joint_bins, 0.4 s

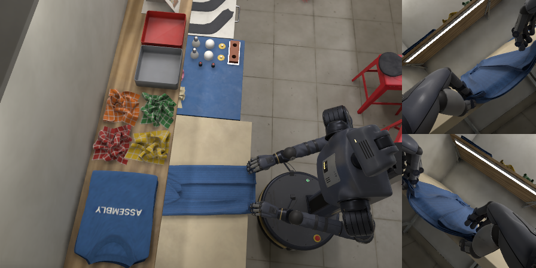R joints -34 7 -12 118 18 -5 -20, 395 -114 20, 64 18 -74, 71 20 67, 30, tips 15 25 124, 21 69 125, 4 70 125, -13 68 122, -28 71 109. L joints -30 4 -17 116 9 -7 -15, 407 70 18, 64 -21 -74, -70 23 -67, 0, tips 14 -38 125, 18 -52 126, 5 -51 126, -13 -48 122, -28 -49 110. Torso joints 691. Base. Camera 716 411 1784, -3 -39 -92, -100 3 1

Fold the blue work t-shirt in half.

126 129 128 129 128 129 128 52 128 132 128 128 123 128 128 124 128 128 124 128 128 124 128 128 128 128 128 128 128 128 0 128 128 128 128 128 128 128 128 128 128 128 128 128 128 128 128 128 128 128
